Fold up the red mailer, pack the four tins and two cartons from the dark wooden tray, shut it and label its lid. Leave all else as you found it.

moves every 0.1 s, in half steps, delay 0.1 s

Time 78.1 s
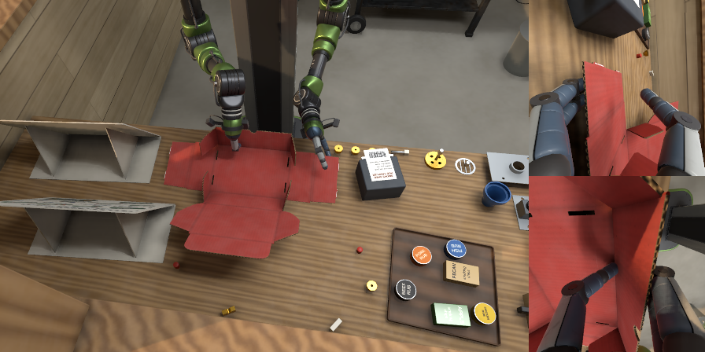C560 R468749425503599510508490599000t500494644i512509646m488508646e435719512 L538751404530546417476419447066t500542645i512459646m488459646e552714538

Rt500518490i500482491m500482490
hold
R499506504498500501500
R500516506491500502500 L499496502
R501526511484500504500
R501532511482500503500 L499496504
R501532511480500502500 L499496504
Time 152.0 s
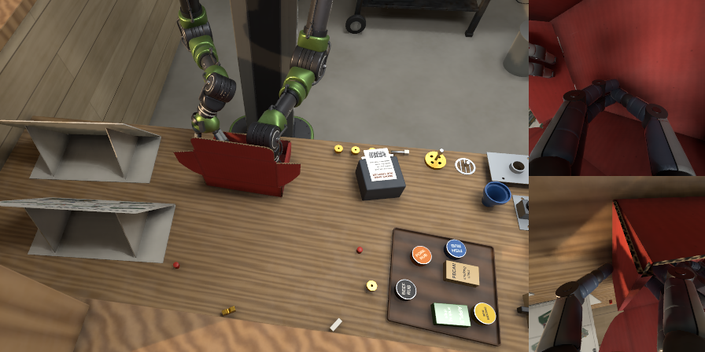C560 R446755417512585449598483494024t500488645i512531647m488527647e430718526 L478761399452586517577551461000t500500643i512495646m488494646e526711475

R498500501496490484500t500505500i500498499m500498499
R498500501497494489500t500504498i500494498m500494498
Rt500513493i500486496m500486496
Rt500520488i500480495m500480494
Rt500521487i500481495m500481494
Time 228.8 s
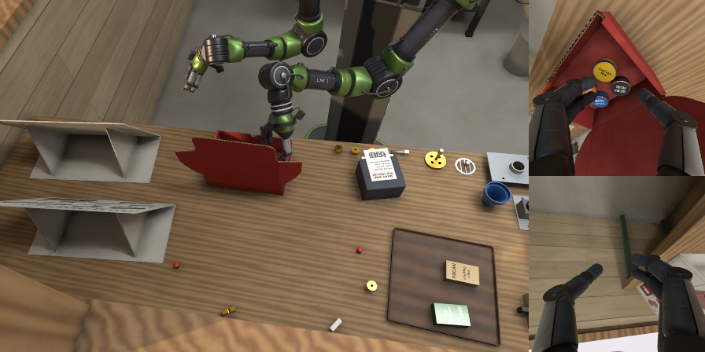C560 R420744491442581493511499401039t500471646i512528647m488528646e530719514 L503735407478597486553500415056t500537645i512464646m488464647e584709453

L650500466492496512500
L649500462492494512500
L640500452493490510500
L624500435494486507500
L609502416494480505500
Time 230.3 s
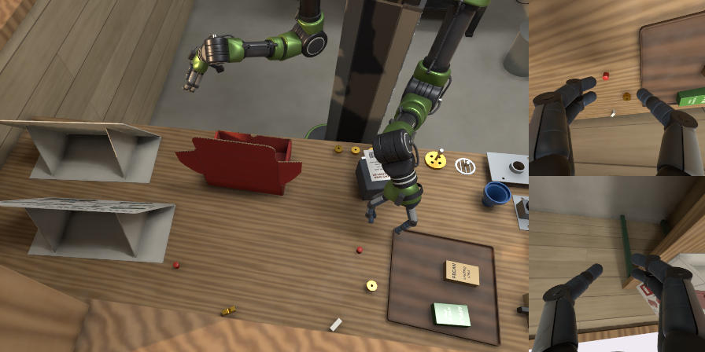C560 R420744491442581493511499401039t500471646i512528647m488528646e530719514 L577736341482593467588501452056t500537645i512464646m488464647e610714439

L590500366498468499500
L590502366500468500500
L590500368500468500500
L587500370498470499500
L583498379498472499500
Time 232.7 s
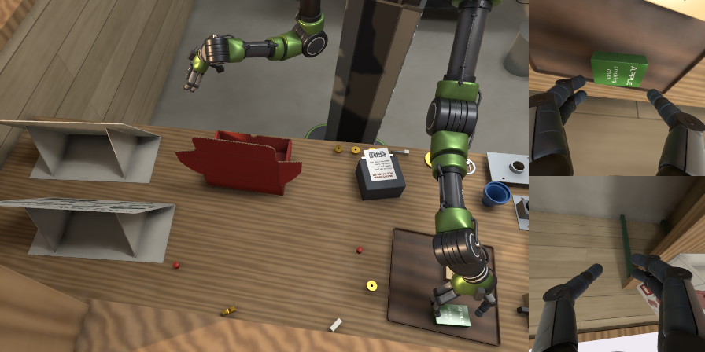C560 R420744491442581493511499401039t500471646i512528647m488528646e530719514 L611749292497593463600500492096t500557645i512444647m488444647e612690399

L499546502i500497500
L501540502
L501534502
L501520502
hold
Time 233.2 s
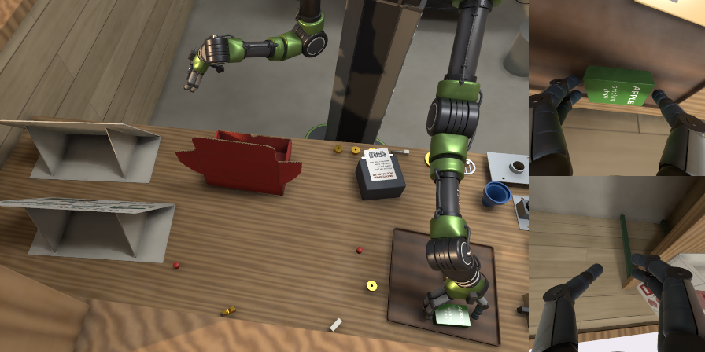C560 R420744491442581493511499401039t500471646i512528647m488528646e530719514 L611758292497593463600500492102t500560645i512441647m488442647e611688397

hold
hold
Lt500495500i500504500m500504500
Li500505500m500505500
Lt500495500
Lt500495500i500505500m500505500
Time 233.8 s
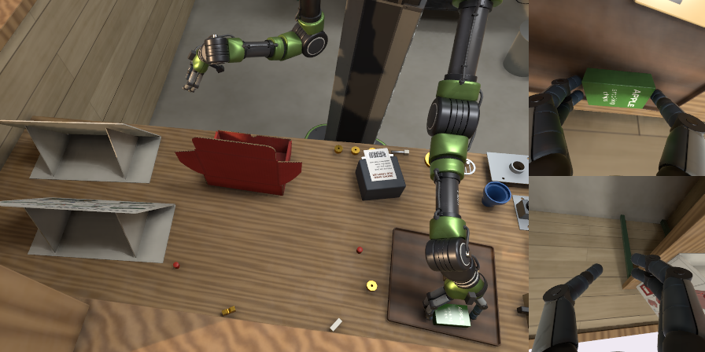C560 R420744491442581493511499401039t500471646i512528647m488528646e530719514 L611758292497593463600500492093t500555645i512445647m488446647e611688397

Lt500495500i500505500m500505500
Lt500495500i500505500m500505500
Lt500495500i500505500m500505500
Lt500495500i500505500m500505500
Lt500499500i500501500m500501500
Lt500489500i500507500m500508500
Lt500479499i500515500m500515500
Lt500472496i500521498m500521498
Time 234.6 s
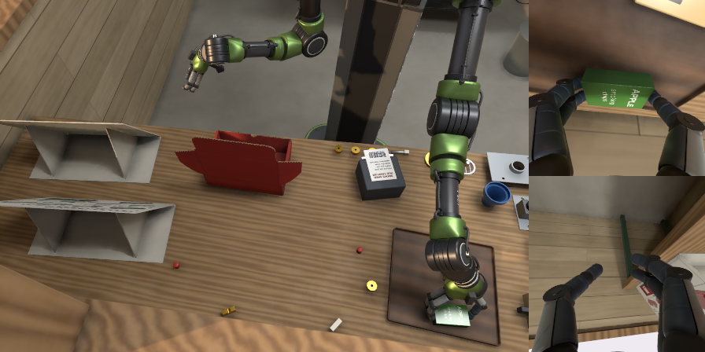C560 R420744491442581493511499401039t500471646i512528647m488528646e530719514 L611758292497593463600500492079t500548645i512451647m488451647e611688397

Li500521498m500522498
Lt500473496i500524498m500524498
L501494504
L501468502
L501440502
L499412504
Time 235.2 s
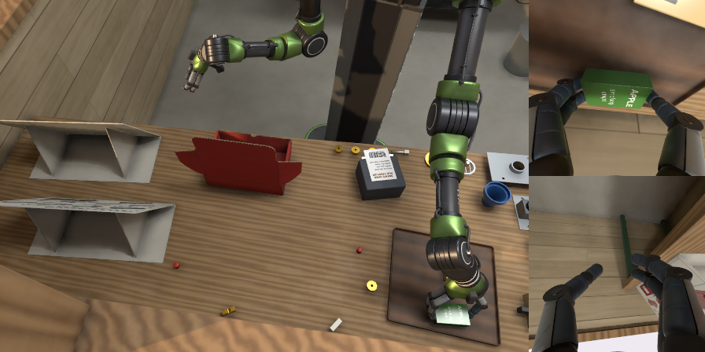C560 R420744491442581493511499401039t500471646i512528647m488528646e530719514 L611753292497593463600500492077t500546645i512452647m488452647e611689398

L495404509500502500500
L488412519500506500500
L479432533500510500500
L467456553500516500500
L453474572500524500500
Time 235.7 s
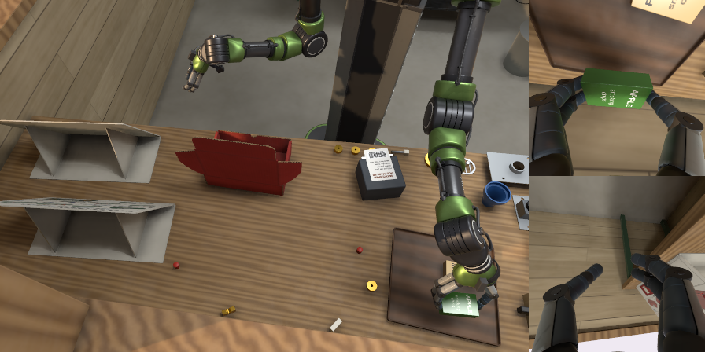C560 R420744491442581493511499401039t500471646i512528647m488528646e530719514 L607736297495593463599500487077t500546645i512452647m488452647e611695404

L438488596500532500500
L425494615500538500500
L418498628500540500500
L415498631502542501500
L413500630502544501500
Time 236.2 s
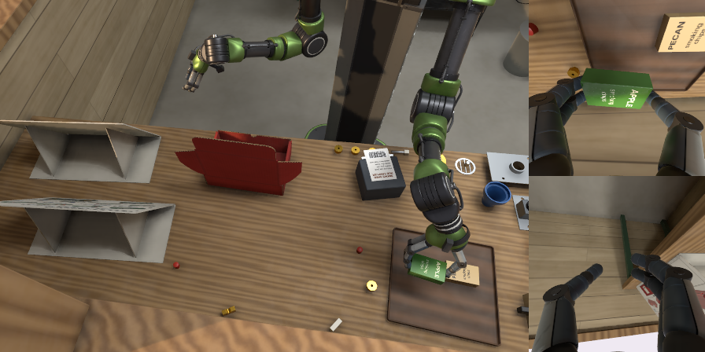C560 R420744491442581493510499401039t500471646i512528647m488528646e530719514 L590735322485593465591499460077t500546645i512452647m488452647e610709426

L413500630501544502500
L413500630501544502500
L414500633502544501500
L414500633500544500500
L412500632500544500500
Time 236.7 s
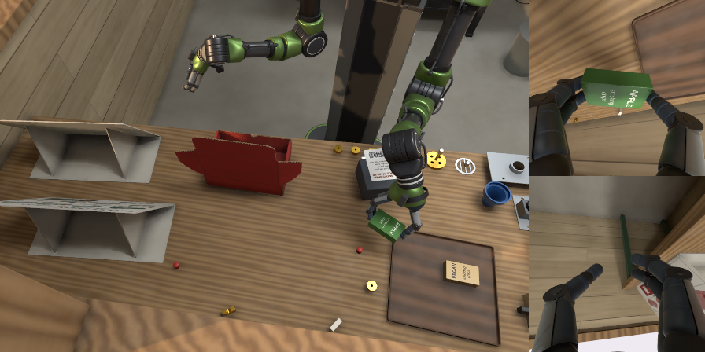C560 R420744491442581493511499401039t500471646i512528647m488528646e530719514 L570734351475593472573499431077t500546645i512452647m488452647e613716447

L413500630501544502500
L413500630502544501500
L413500630502544501500
L411500630502544501500
L412500624501542502500
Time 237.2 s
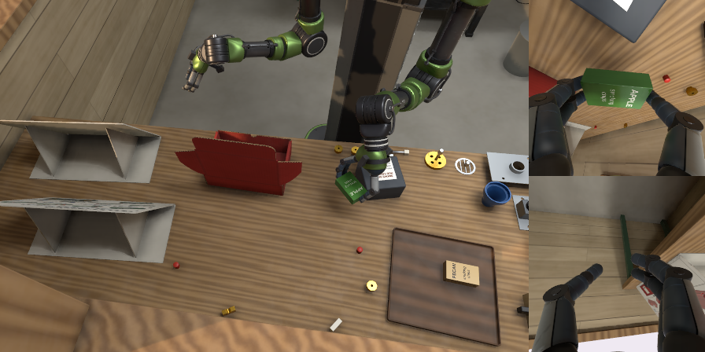C560 R420744491442581493511499401039t500471646i512528647m488528646e530719514 L549734380468593482546499411077t500546645i512452647m488452647e617718459

L415500614501540502500
L413500595501534502500
L405500574502530501500
L386500553502528501500
L368500537501526502500
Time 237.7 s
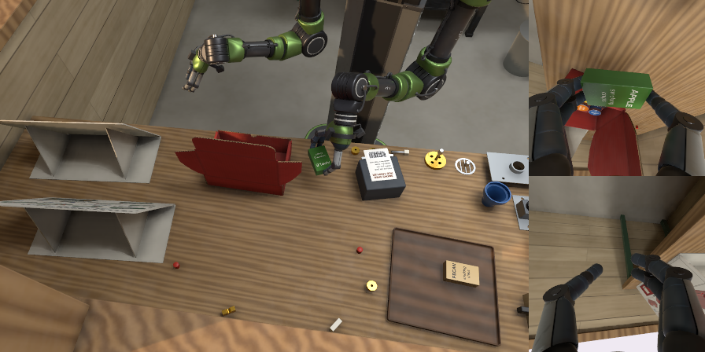C560 R420744491442581493511499401039t500471646i512528647m488528646e530719514 L528735400464593492521500402077t500546645i512452647m488452647e614718460

L355500531501526502500
L348498532499526502500
L346496531499528502500
L346496531499526502500
L351498528501526502500
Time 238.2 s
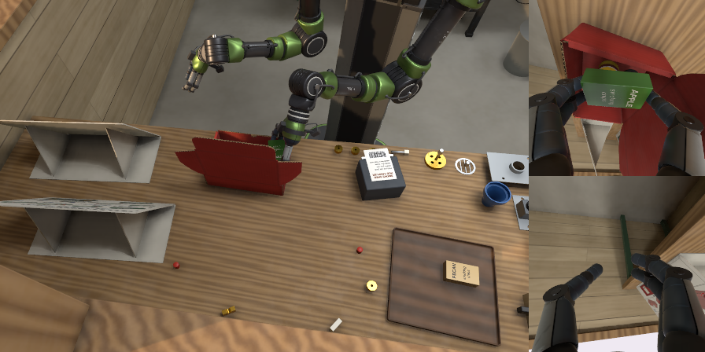C560 R420744491442581493511499401039t500471646i512528647m488528646e530719514 L494735407463593500500500400077t500546645i512452647m488452647e591712453

L358498526501524502500
L379498522499520502500
L405496517499516502500
L444496512499510502500
hold
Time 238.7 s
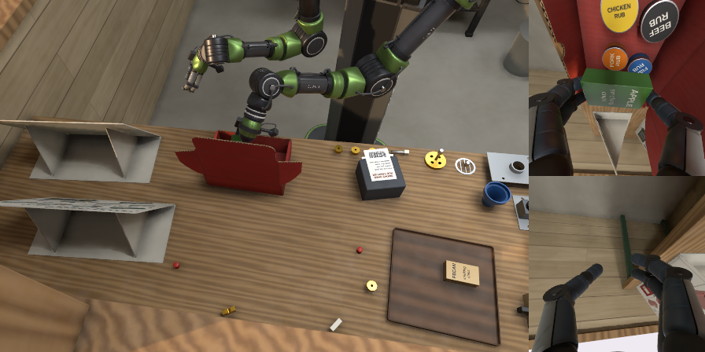C560 R420744491442581493511499401039t500471646i512528647m488528646e530719514 L468735412463593505485500401077t500546645i512452647m488452647e572702450

hold
hold
hold
hold
hold
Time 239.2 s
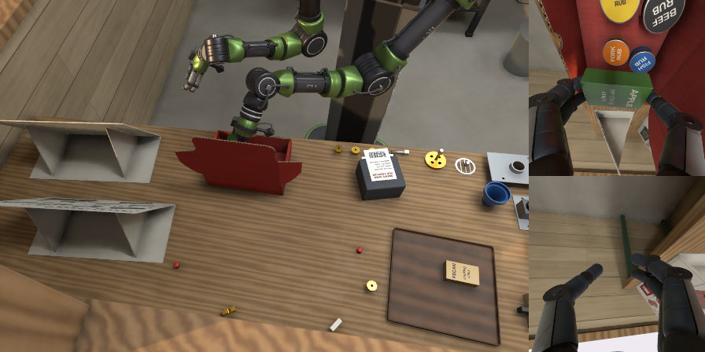C560 R420744491442581493511499401039t500471646i512528647m488528646e530719514 L467735412463593505485500401077t500546645i512452647m488452647e572701450

hold
L502498499
hold
hold
L504498501
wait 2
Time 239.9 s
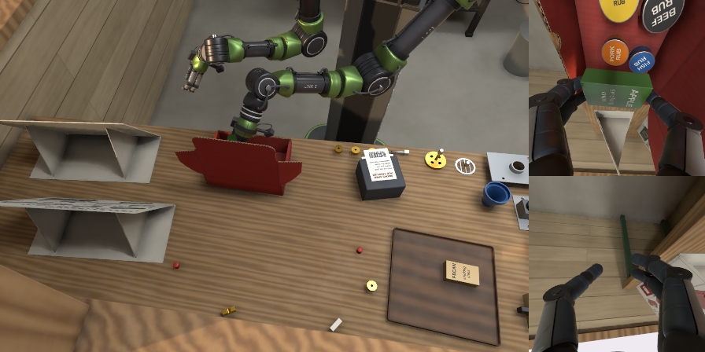C560 R420744491442581493511499401039t500471646i512528647m488528646e530719514 L467735412463593505485500401077t500546645i512452647m488452647e572701450

L500524492
L498552485
L500570485
L502570492
L502558499
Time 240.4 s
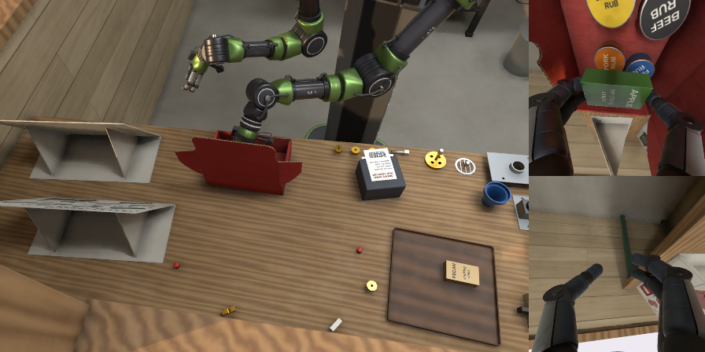C560 R420744491442581493511499401039t500471646i512528647m488528646e530719514 L467746409463593506485500401077t500546645i512452647m488452647e573702449

L504542501
L504522501
hold
hold
hold
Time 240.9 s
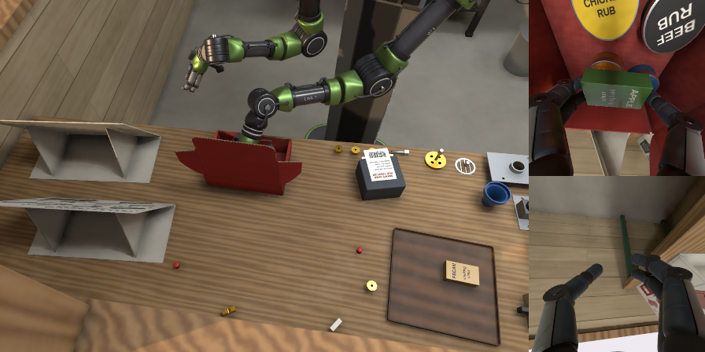C560 R420744491442581493511499401039t500471646i512528647m488528646e530719514 L467751409463593505485500401078t500547645i512452647m488452647e573702450

Lt500480498i500518499m500518499
Lt500493500i500506500m500506500
Lt500501500i500499500m500499500
Lt500502500i500498500m500498500
Lt500502500i500497500m500497500
Lt500503500i500496500m500496500
Lt500506500i500495500m500495500
Lt500505500i500497500m500498500
Lt500503500i500501500m500501500
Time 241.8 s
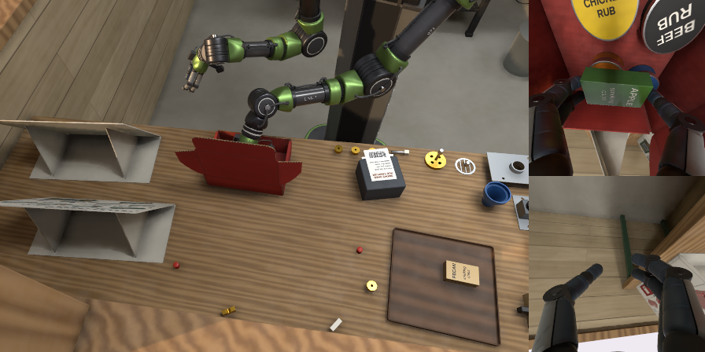C560 R420744491442581493511499401039t500471646i512528647m488528646e530719514 L467751409463593505485500401090t500553645i512446647m488446647e573702450

hold
L502494501m500501500
L502470501
L503444503t500499500
L504424507
L507422512
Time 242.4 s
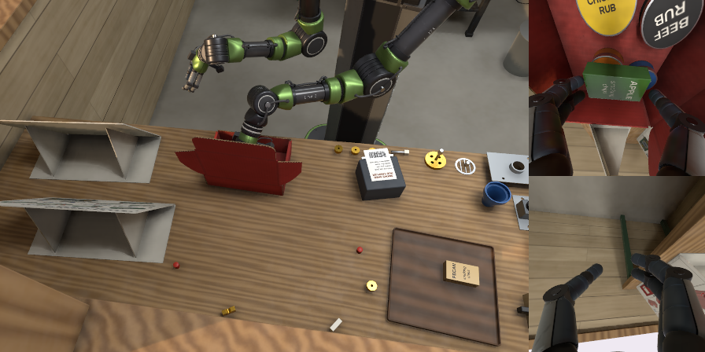C560 R420744491442581493511499401039t500471646i512528647m488528646e530719514 L467745409463593505485500401090t500554645i512447647m488447647e573702450

L515438511501498498500
L529460509501494498500
L552480499501488496500
L578492490500480494500
L608496482500472492500
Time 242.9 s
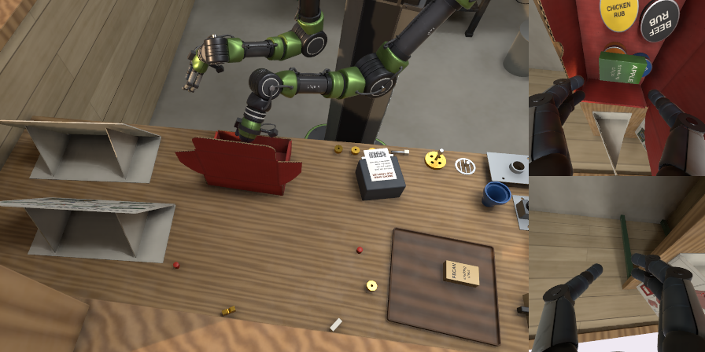C560 R420744491442581493511499401039t500471646i512528647m488528646e530719514 L473735411464593504490500400090t500554645i512447647m488447647e577705451

L632498479501466490500
L647498476501462490500
L654500473501460490500
L657500472502458488500
L657500472502458488500
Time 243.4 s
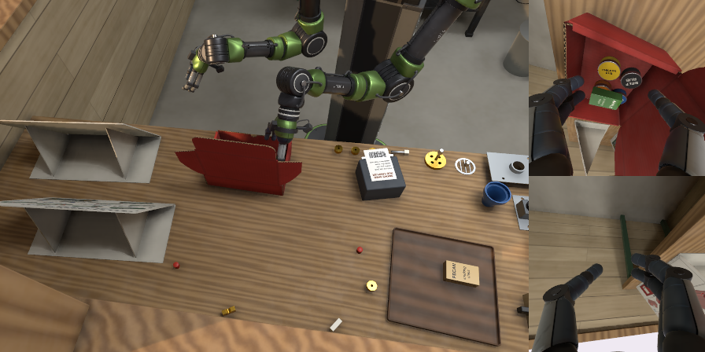C560 R420744491442581493511499401039t500471646i512528647m488528646e530719514 L504735405470595495517501402090t500554645i512447647m488447647e595713454

L650500472502460488500
L642500472503462489500
L625500460503464490500
L609500445502468492500
L593500421502470494500
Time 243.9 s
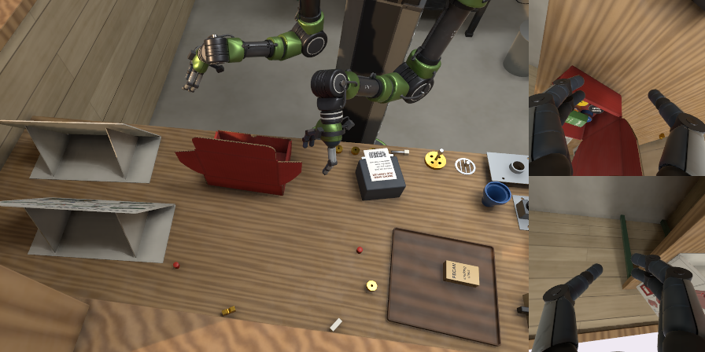C560 R420744491442581493511499401039t500471646i512528647m488528646e530719514 L535735398479597490546501411090t500554645i512447647m488447647e608717456

L584500400501470496500
L587500386501468498500
L595500380499468498500
L606500386498468499500
L616502393498468499500
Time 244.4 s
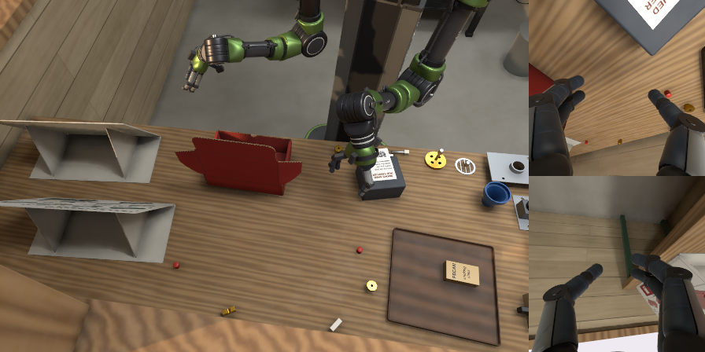C560 R420744491442581493511499401039t500471646i512528647m488528646e530719514 L555735375484598487565501424090t500554645i512447647m488447647e609716450

L620502398498468499500
L624502402498468499500
L624502402498468499500
L624504402499468498500
L624504402499468498500
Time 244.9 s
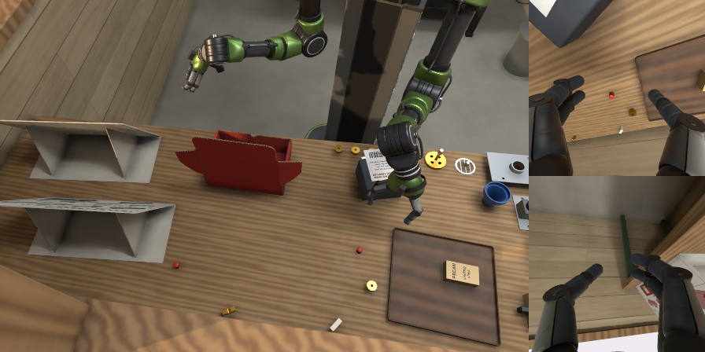C560 R420744491442581493511499401039t500471646i512528647m488528646e530719514 L583736352487598484582501443090t500554645i512447647m488447647e612715441

L624504402499468498500
L624502402498468499500
L621502403498470499500
L613502411498472499500
L599502421498474499500
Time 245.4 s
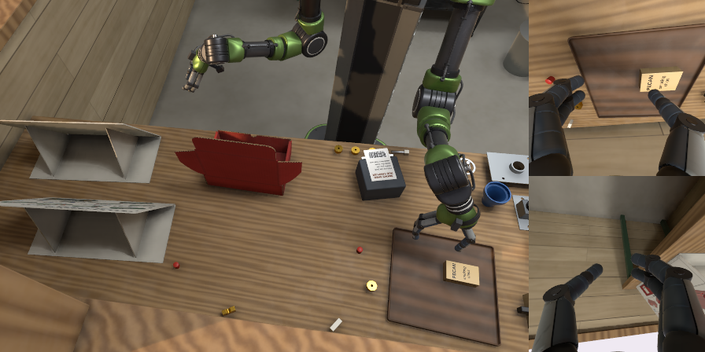C560 R420744491442581493511499401039t500471646i512528647m488528646e530719514 L611737330492598481593501464090t500554645i512447647m488447647e617709425

L577502438498480499500
L555508456499486498500
L531524474499492498500
L516536488
L505532497498498499500
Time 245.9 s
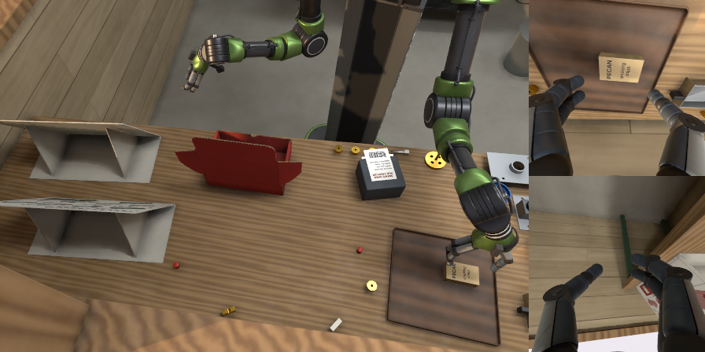C560 R420744491442581493511499401039t500471646i512528647m488528646e530719514 L625740318495598481597500476090t500554645i512447647m488447647e619705417

hold
hold
hold
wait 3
L499498504
hold
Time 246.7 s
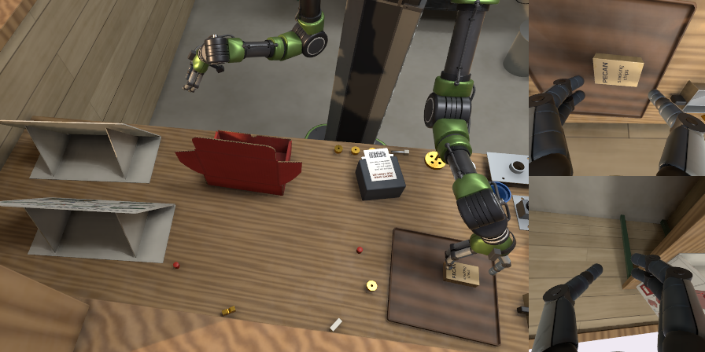C560 R420744491442581493511499401039t500471646i512528647m488528646e530719514 L625743318495598480597500477090t500554645i512447647m488447647e619706418

hold
hold
L501520502t500504500i500496500m500497500
L501542504t500506500i500494500m500495500
L501556504i500495500
L499554504
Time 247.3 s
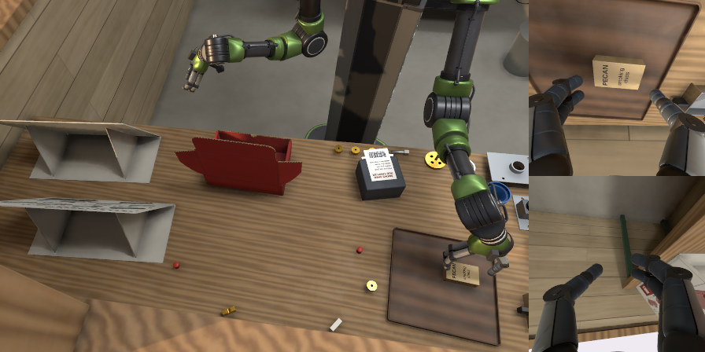C560 R420744491442581493511499401039t500471646i512528647m488528646e530719514 L625748319495598480597500477098t500558645i512443647m488444647e620707419

L499548502
L499542502
L501528502
hold
hold
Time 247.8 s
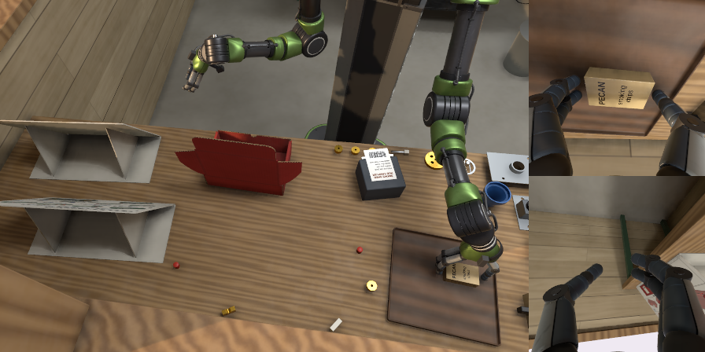C560 R420744491442581493511499401039t500471646i512528647m488528646e530719514 L625758319495598480597500477100t500560645i512442647m488442647e620707420

hold
Lt500495500i500504500m500504500
Lt500494500i500505500m500505500
Lt500494500i500505500m500505500
Lt500494500i500505500m500505500
Lt500494500i500505500m500505500
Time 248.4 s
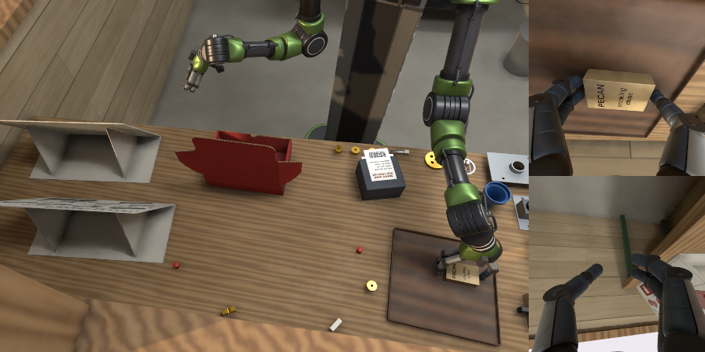C560 R420744491442581493511499401039t500471646i512528647m488528646e530719514 L625758319495598480597500477090t500554645i512447647m488447647e620707420

Lt500494500i500505500m500505500
Lt500494500i500505500m500505500
Li500503500m500503500
Lt500485499i500511500m500511500
Lt500475497i500519499m500519499
Lt500473497i500522499m500522499
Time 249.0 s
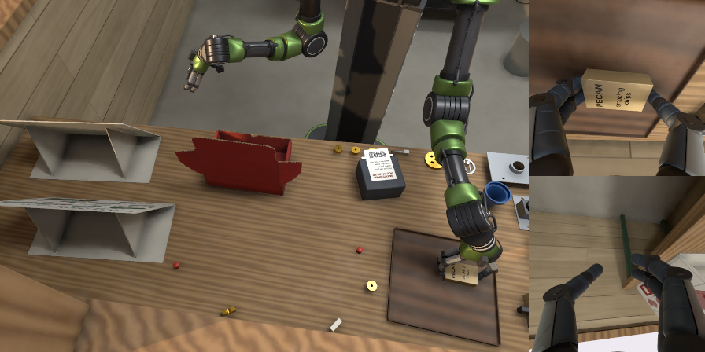C560 R420744491442581493511499401039t500471646i512528647m488528646e530719514 L625758319495598480597500477078t500546645i512451646m488451646e620707420

Lt500472496i500524498m500524498
Lm500524498
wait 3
L499492502
L501468502
L499440502
L499416504
L494404507500502500500
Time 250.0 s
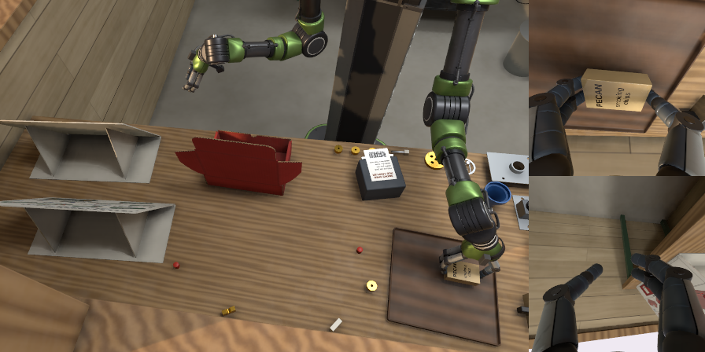C560 R420744491442581493511499401039t500471646i512528647m488528646e530719514 L625751319495598479597500477077t500546645i512452647m488452647e619707420

L485414516500504500500
L472432525502508501500
L454456541502514501500
L438472554500518500500
L415488573500524500500
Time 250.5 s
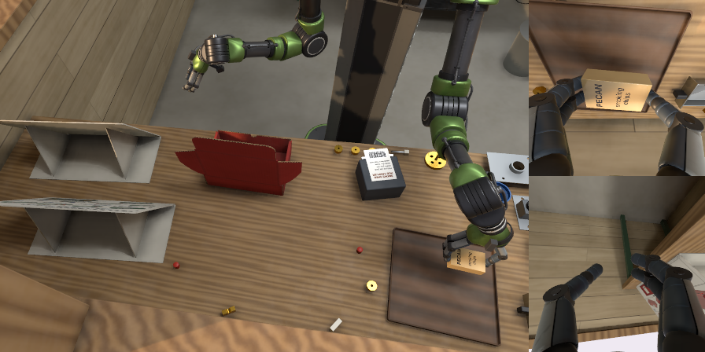C560 R420744491442581493511499401039t500471646i512528647m488528646e530719514 L619736324494598480596500471077t500546645i512452647m488452647e617708423

L397494586500530500500
L386498595500534500500
L382498600502534501500
L380498600502534501500
L380500600502534501500
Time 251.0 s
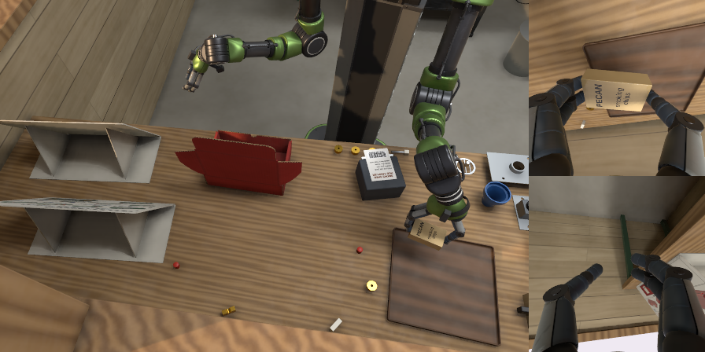C560 R420744491442581493510499401039t500471646i512528647m488528646e530719514 L594734343490598482586499449077t500546645i512452647m488452647e613714438

L380500600501536502500
L380500600501536502500
L380498600499536502500
L380500602500534500500
L386500608502534501500
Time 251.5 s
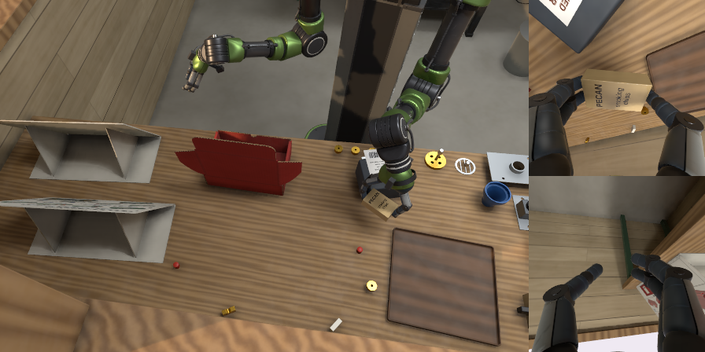C560 R420744491442581493510499401039t500471646i512528647m488528646e530719514 L566735365486598485569499428077t500546645i512452647m488452647e610716449

L394500614501536502500
L408498618501536502500
L416498619501534502500
L418498605502534501500
L413500587502534501500
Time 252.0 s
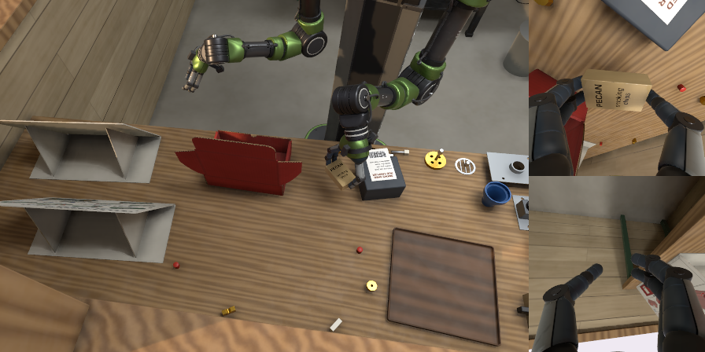C560 R420744491442581493511499401039t500471646i512528647m488528646e530719514 L543734391482598489547499412077t500546645i512452647m488452647e610717456

L398500561502538501500
L380500545501542502500
L362498534501546502500
L355498529501548502500
L354498527501548502500
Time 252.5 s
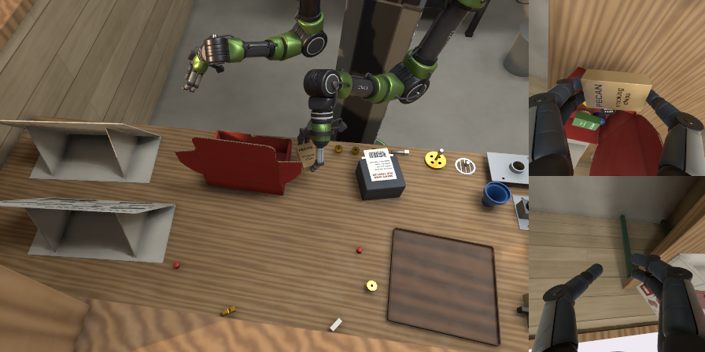C560 R420744491442581493511499401039t500471646i512528647m488528646e530719514 L517735403480598496517500402077t500546645i512452647m488452647e596714454

L361498525499546502500
L379496522499538502500
L405496517499530502500
L445496510501518502500
L478498504
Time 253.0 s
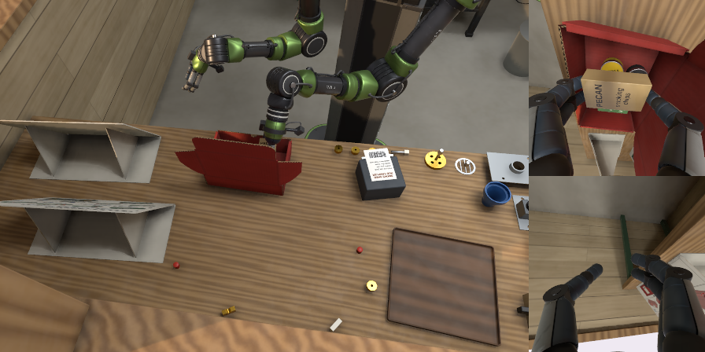C560 R420744491442581493511499401039t500471646i512528647m488528646e530719514 L489735408480598503487500401077t500546645i512452647m488452647e580706450

hold
hold
L502498501499500502500
L501502498
L500524492
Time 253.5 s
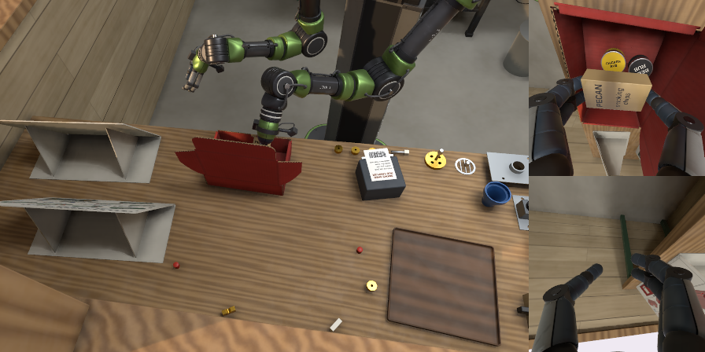C560 R420744491442581493511499401039t500471646i512528647m488528646e530719514 L488735408479598503485500401077t500546645i512452647m488452647e580706450

L500550485
L500568485
L500570492
L502558499
L504542501
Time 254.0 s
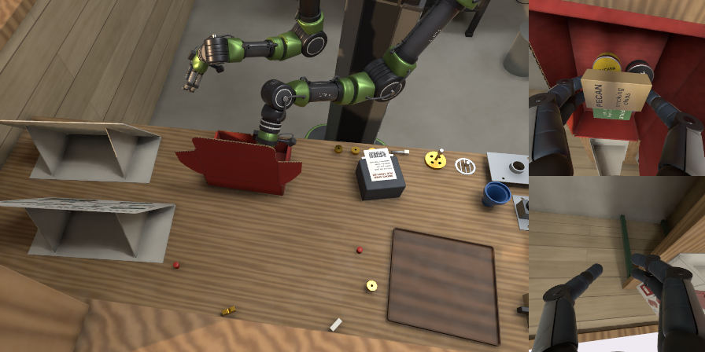C560 R420744491442581493511499401039t500471646i512528647m488528646e530719514 L487747405480598503485500401077t500546645i512452647m488452647e582707450

L504522501
hold
L502500501
hold
hold
Lt500486499i500512500m500512500
